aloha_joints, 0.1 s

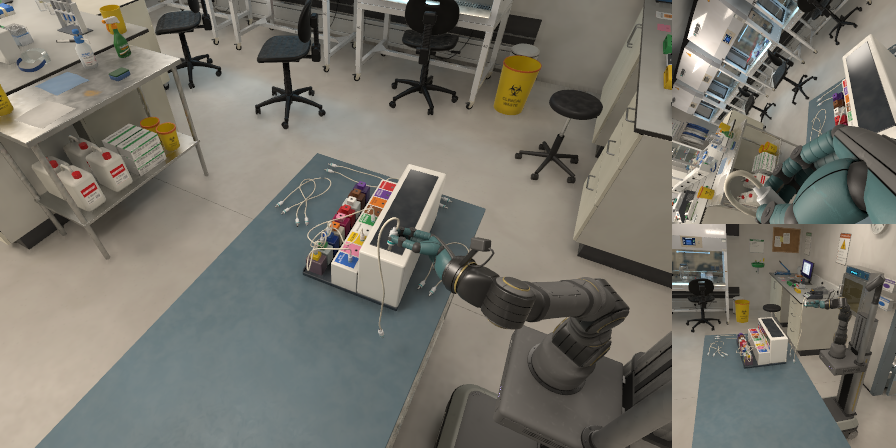R joints -60 17 -16 48 114 -78 -4, 504 221 1429, 98 16 8, 19 -88 -45, 8, tips 13 28 105, 19 49 105, 5 49 105. Torso joints 525. Base. Camera 376 704 1977, 32 -61 -72, -89 -45 -1
[-1.050, 0.298, -0.272, 0.842, 1.988, -1.368, -0.078, 0.10, 0.013, 0.028, 0.105, 0.019, 0.049, 0.105, 0.005, 0.049, 0.105, 0.525, 0.000, 0.000, 0.000]

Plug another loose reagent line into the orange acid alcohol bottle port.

[-1.156, 0.216, -0.201, 0.845, 2.058, -1.664, -0.032, 0.00, 0.016, 0.046, 0.098, 0.018, 0.040, 0.102, 0.005, 0.042, 0.102, 0.525, 0.000, 0.000, 0.000]
